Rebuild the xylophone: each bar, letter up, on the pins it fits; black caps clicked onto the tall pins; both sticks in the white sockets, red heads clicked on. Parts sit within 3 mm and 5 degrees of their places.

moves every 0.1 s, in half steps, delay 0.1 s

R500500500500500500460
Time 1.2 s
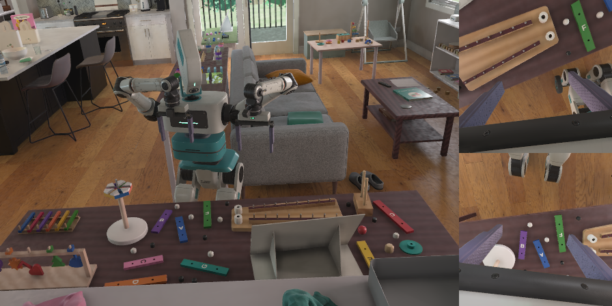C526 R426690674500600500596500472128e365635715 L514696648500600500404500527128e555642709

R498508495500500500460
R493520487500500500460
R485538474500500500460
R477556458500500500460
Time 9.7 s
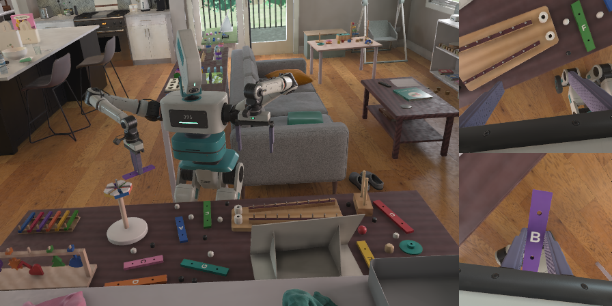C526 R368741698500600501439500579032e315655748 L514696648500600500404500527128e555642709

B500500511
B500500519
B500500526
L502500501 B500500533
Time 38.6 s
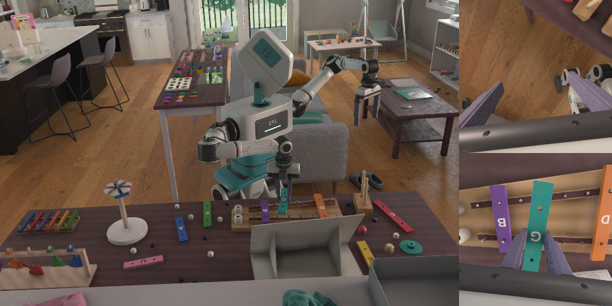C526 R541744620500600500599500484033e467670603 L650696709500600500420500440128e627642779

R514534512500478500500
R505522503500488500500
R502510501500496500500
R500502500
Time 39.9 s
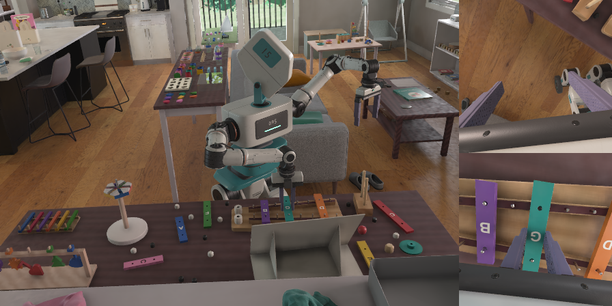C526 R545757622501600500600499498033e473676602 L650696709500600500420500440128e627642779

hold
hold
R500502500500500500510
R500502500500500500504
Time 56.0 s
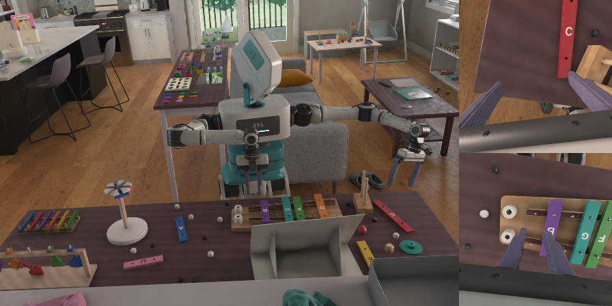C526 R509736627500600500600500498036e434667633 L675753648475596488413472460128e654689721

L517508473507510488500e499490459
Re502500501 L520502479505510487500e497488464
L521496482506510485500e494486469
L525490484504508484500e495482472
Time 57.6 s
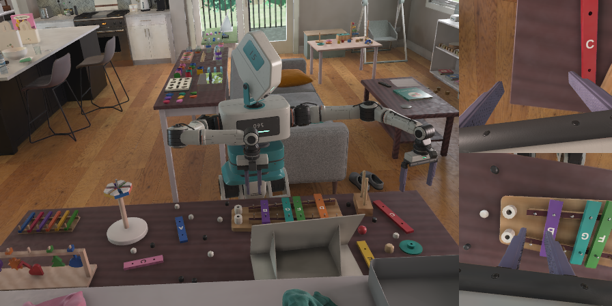C526 R509736627500600500600500498036e434666633 L688748638500600500404500473128e651680703

L447504463501500498460
L429506451500500500460
L418508445500500500462
L415514443e488490464
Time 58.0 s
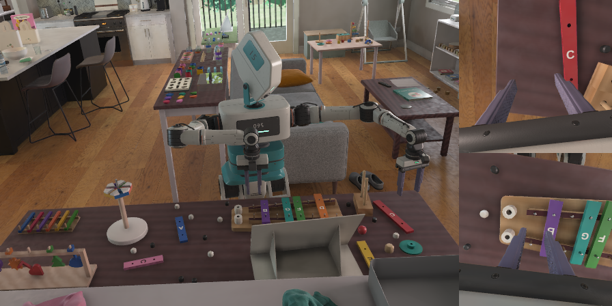C526 R509736627500600500600500498036e434666633 L675749629500600500404500473065e650680700

L420526446
L431534452
L455538469
L478534486
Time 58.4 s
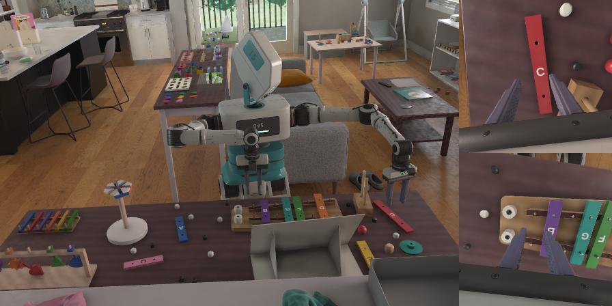C526 R509736627500600500600500498036e434666633 L658756617501600501404501473056e648679692

L493520496
hold
hold
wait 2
L500510500
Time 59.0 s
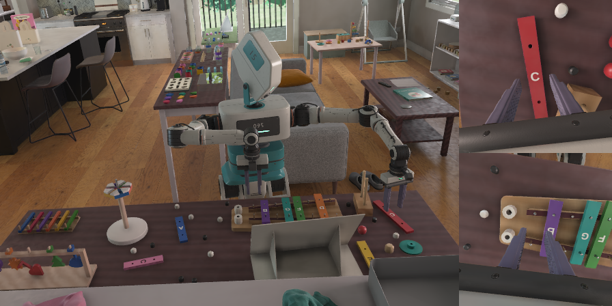C526 R509736627500600500600500498036e434666633 L657759616500600500404500473056e647681690

L501524498
L503536499
L501540498
L500534500
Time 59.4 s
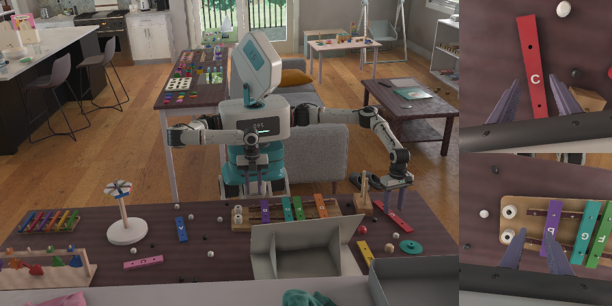C526 R509736627500600500600500498036e434666633 L657764616500600500404500473056e647683689

L500524500
L500512500
hold
hold
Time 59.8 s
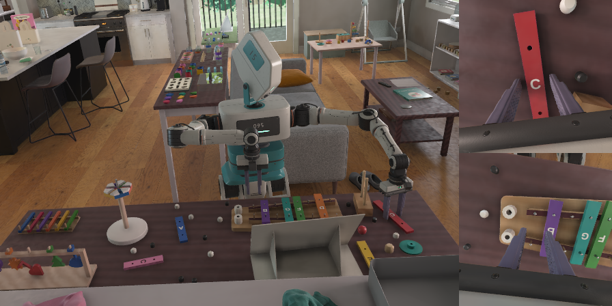C526 R509736627500600500600500498036e434666633 L657769616500600500404500473056e646685688

hold
L500500500500500500460
L500500500500500500460
L500500500500500500460
L500500500500500500460
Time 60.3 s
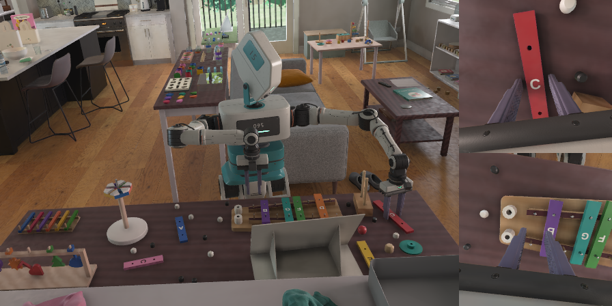C526 R509736627500600500600500498036e434666633 L657769616500600500404500473041e646685689

L500500500499500502467
hold
L500492500
L500476500
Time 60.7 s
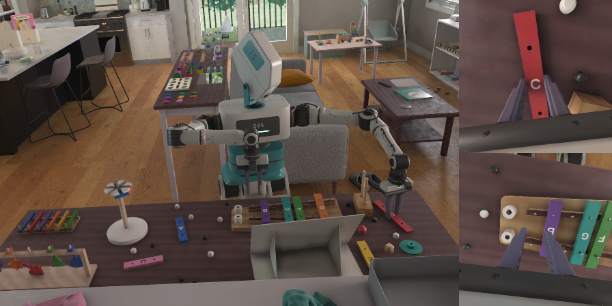C526 R509736627500600500600500498036e434666633 L657769616500600500404500473033e647685689

L500452500500502500500e501478503
L500426500500504500500
L500408500501506498500
L500400500501506498500
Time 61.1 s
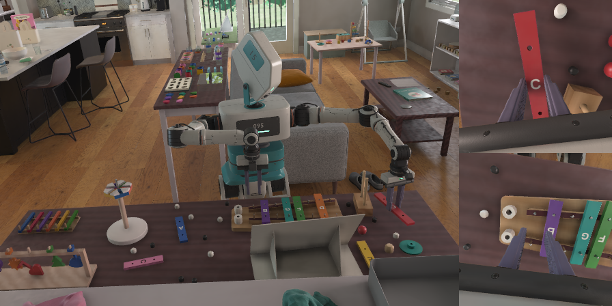C526 R509736627500600500600500498036e434666633 L657757616500600500403500475033e647681690

L496398500500506500500
L488398501500508500500e494462499
L473406504502508501500
L452414506502508501500
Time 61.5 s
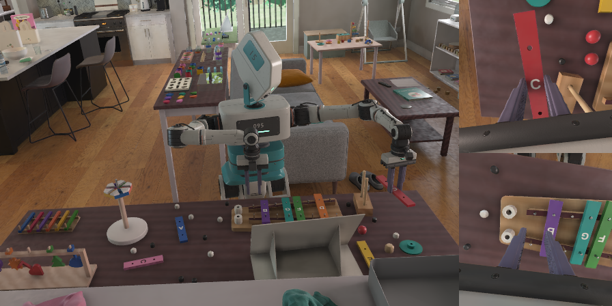C526 R509736627500600500600500498036e434666633 L655734616500600499402500480033e646674691

L433432507500508500500
L414454508500508500500
L404478510502508501500e496484500
L400498510502508501500e495486497
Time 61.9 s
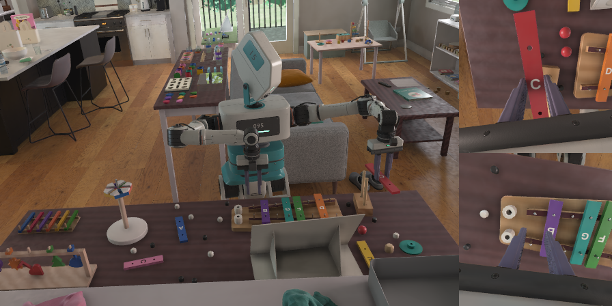C526 R509736627500600500600500498036e434666633 L639721618501600499401501486033e646669692

L398510509499508502500
L398516509501506503500
L400522508501506503500
L402534509502508501500
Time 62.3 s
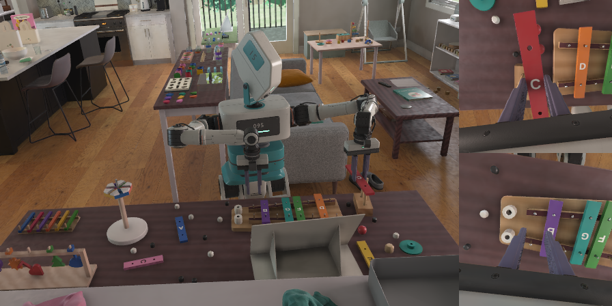C526 R509736627500600500600500498036e434666633 L616723620501600500400501492033e644667690

L412550507499508502500e488502476
L426568506499508502500e490508476
L445578505501508503500e492516477
L464586503501508503500
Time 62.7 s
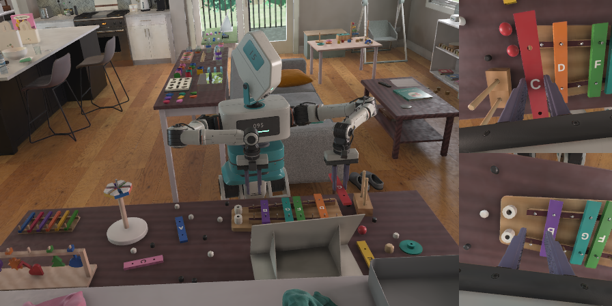C526 R509736627500600500600500498036e434666633 L598736622501600500400501498033e641668684

L480576503499506502500
L491552500
L497528501500502500500
L500512500
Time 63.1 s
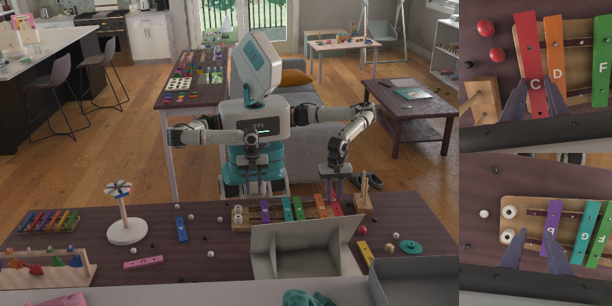C526 R509736627500600500600500498036e434666633 L594750622500600500400500501033e641673681

hold
hold
hold
L501500512
L501500523
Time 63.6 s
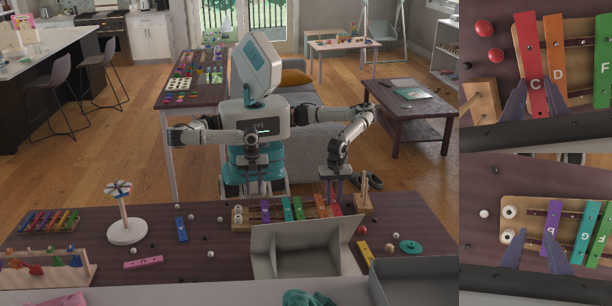C526 R509736627500600500600500498036e434666633 L594751622500600500400500502033e641673680

L501500528
L502502530
L502502530
L502502530
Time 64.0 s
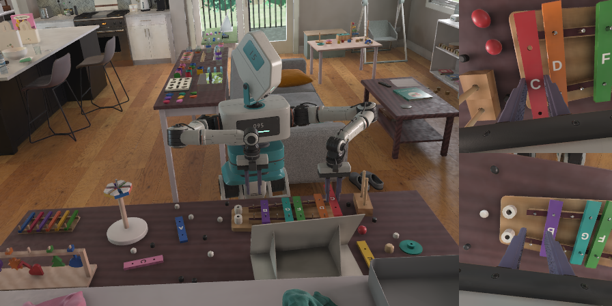C526 R509736627500600500600500498036e434666633 L594751628500600500400500502033e643674684

L499502531
L499502531
L501504528
L501508523e506498514
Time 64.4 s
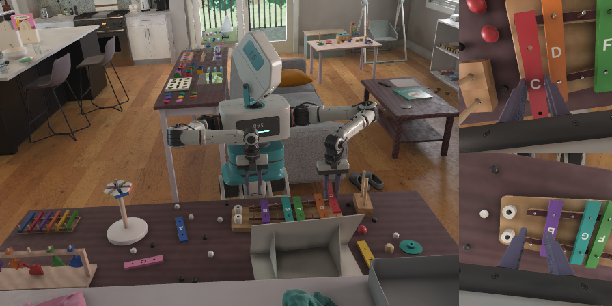C526 R509736627500600500600500498036e434666633 L594752635500600500400500502033e646675689

L501518514
L501526503
L500530500
L500530500
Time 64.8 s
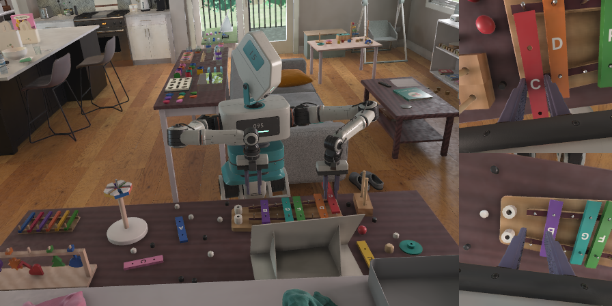C526 R509736627500600500600500498036e434666633 L595755638500600500400500502033e647676691

L500532500
hold
hold
hold
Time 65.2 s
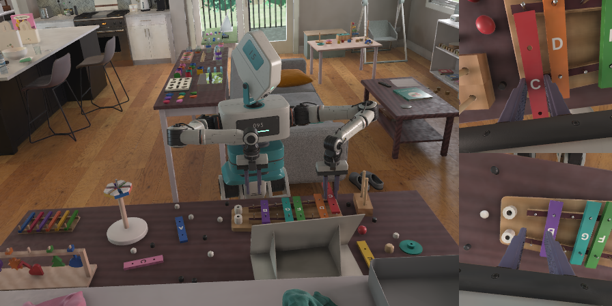C526 R509736628500600500600500498036e434666633 L595755638500600500400500502033e647676691

L500522500
L500510500
L500496500
L501482498
L498470499
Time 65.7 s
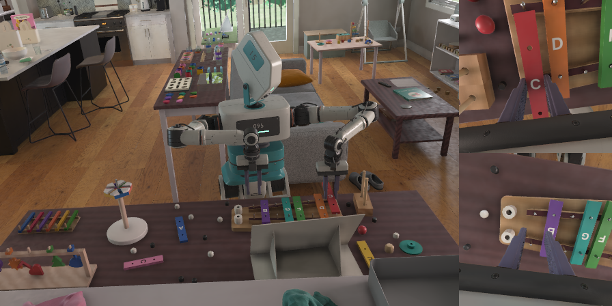C526 R509736627500600500600500498036e434666633 L595755638500600500400500502033e647676691

L498472499
L500486500
L500496500
hold
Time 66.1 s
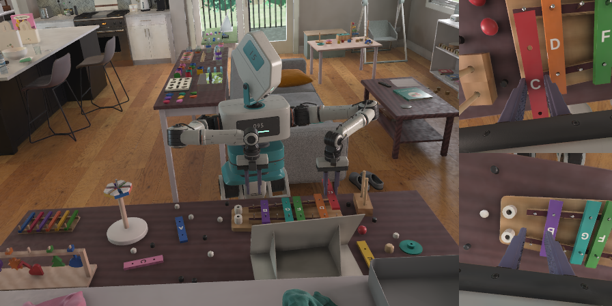C526 R509736627500600500600500498036e434666633 L594750638500600500400500502033e647675691

hold
L500512500
L500524500500498500500
L501528498
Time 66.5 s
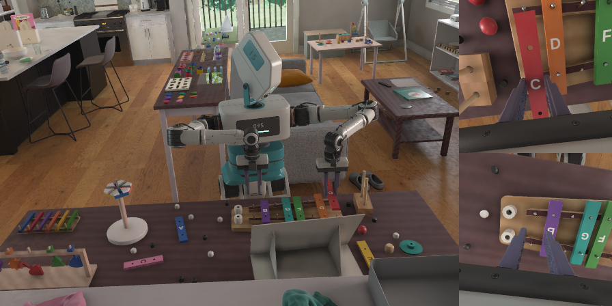C526 R509736627500600500600500498036e434666633 L594752638500600500400500502033e647675691

L501528498
L500528500e501504498
L500530500e499500497
L500532500e501508498
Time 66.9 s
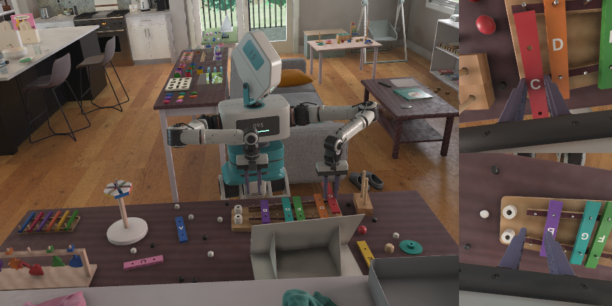C526 R509736627500600500600500498036e434666633 L595755638500600499400500501033e647676691

Le501512498
hold
hold
L500522500
L500510500
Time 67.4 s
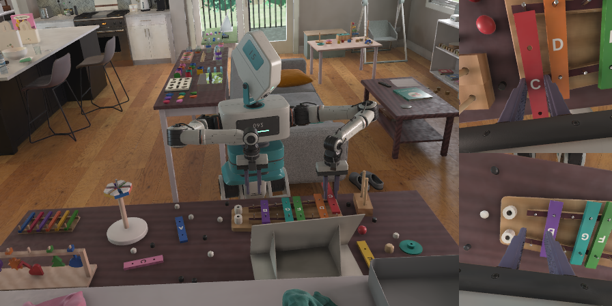C526 R509736628500600500600500498036e434666633 L595755638500600500400500501033e646676690

L500496500
L500482500
L500472500
L499474502
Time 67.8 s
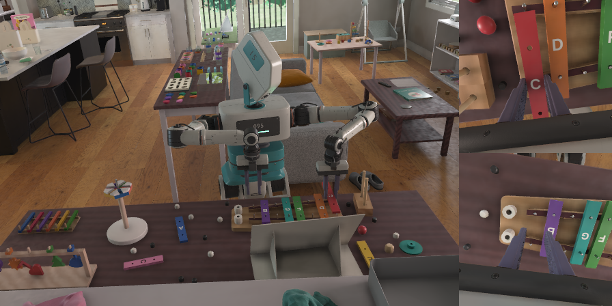C526 R509736627500600500600500498036e434666633 L595754638500600500400500501033e647676691

L500484500
hold
hold
hold
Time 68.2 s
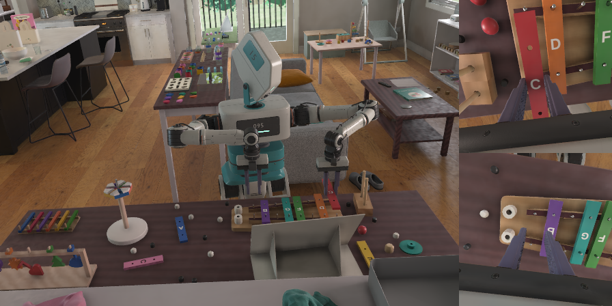C526 R509736627500600500600500498036e434666633 L595750638500600500400500501033e647675692

L500502484
L498502465
L498502449
L498502440e475490457
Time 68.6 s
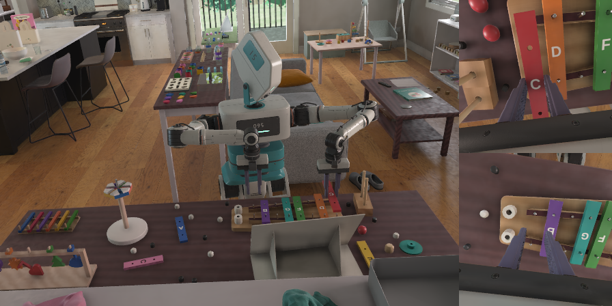C526 R509736627500600500600500498036e434666633 L594750633500600500400500501033e645674689

L498502444498502499500
L499502459
L500502479
L499500493
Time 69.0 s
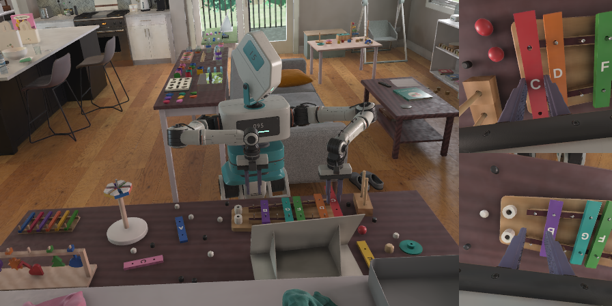C526 R509736627500600500600500498036e434666633 L594751622500600500400500502033e641673680

hold
hold
L502510501
L502520501502500501500
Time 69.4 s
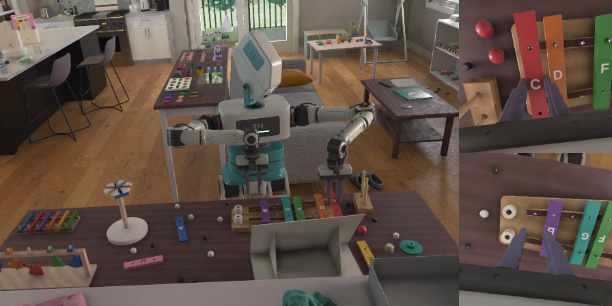C526 R509736627500600500600500498036e434666633 L594751621500600500400500502033e640673680

L500526500
L500528500
L500526500
L500522500
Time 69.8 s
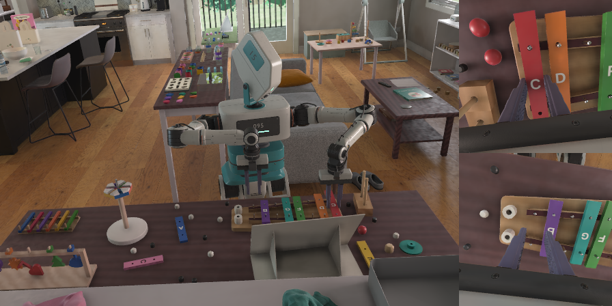C526 R509736627500600500600500498036e434666633 L594757622500600501400500502033e640675679

L500514500
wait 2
L500502500500500500510
L500502500500498500504
hold
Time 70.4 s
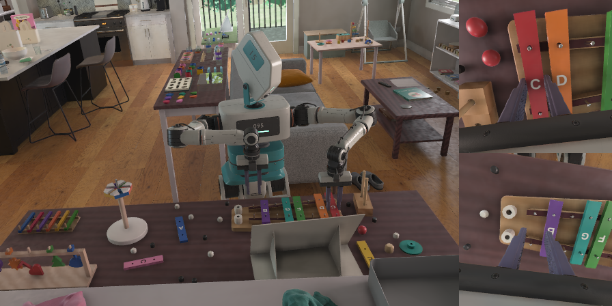C526 R509736627500600500600500498036e434666633 L594759622500600500400500502033e640677679

hold
hold
hold
L500496500
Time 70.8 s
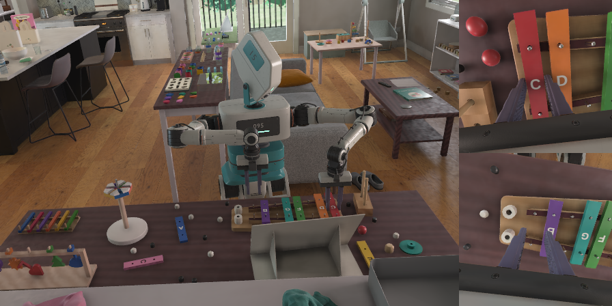C526 R509736627500600500600500498036e434666633 L594759622500600500400500501037e640677679

L500482500
L501464498
L504440484497500501500e496474503
L510428464494500499511e492468498
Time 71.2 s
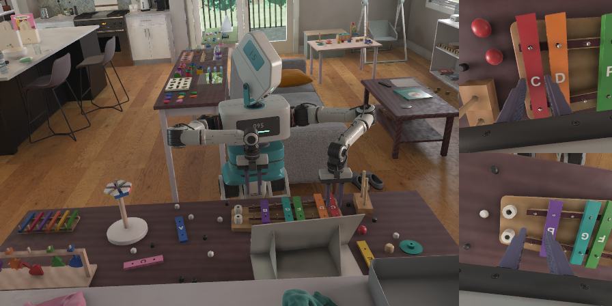C526 R509736627500600500600500498036e434666633 L594754621500600500400500501037e640675679

L519442435491498500500e485478485
L529464409489496499500e476490469
L533480395489496499500e468498458
L533492393489498499500e465502456
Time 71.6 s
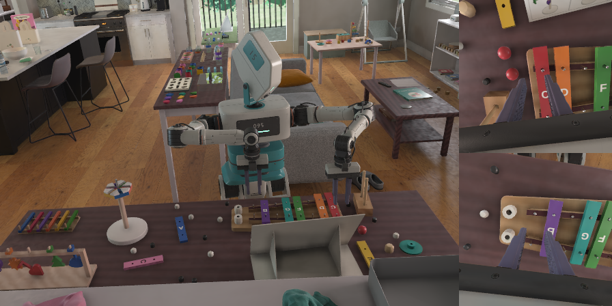C526 R509736627500600500600500498036e434666633 L599742605500600493400500499041e637670676

L533500391487498500500e460508451
L533504391487496500500e455516449
L533516393488496498500e447520447
L532530397486498497500
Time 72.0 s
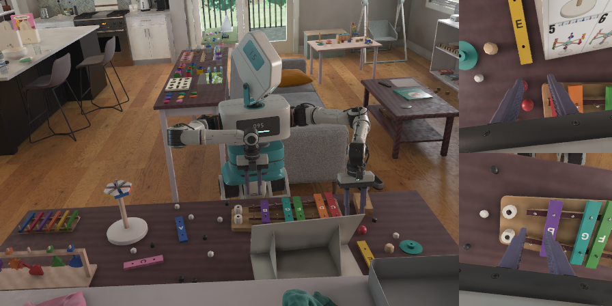C526 R509736627500600500600500498036e434666633 L607742581500599485400500497048e628672665

L527552412485498499500
L520568433485496499500
L512562461489496499500
L507546483492498498500
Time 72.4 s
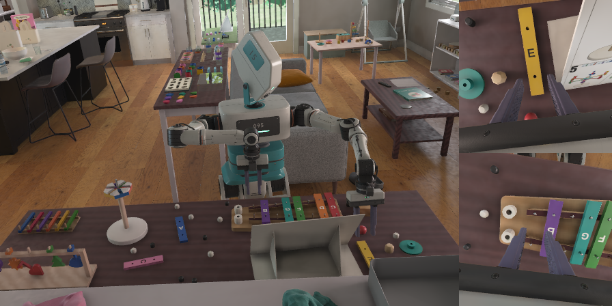C526 R509736627500600500600500498036e434666633 L612753564501597477400500495048e617681655

L503526495
hold
hold
hold
L500510500
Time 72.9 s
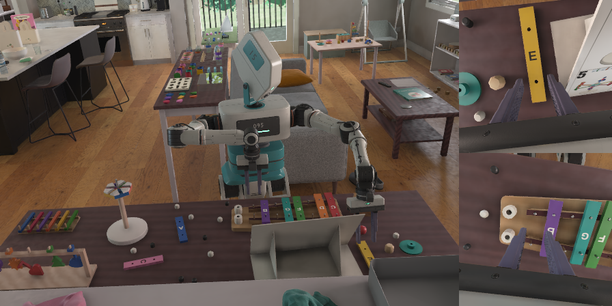C526 R509736627500600500600500498036e434666633 L612758563502597474400500494048e617684655

L500524500
L498538499
L498542499
L500536500499500502500
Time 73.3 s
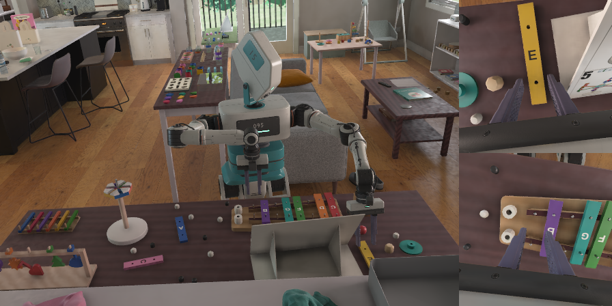C526 R509736627500600500600500498036e434666633 L612763563502597474400501494048e617687655

L500526500
L500512500
hold
hold
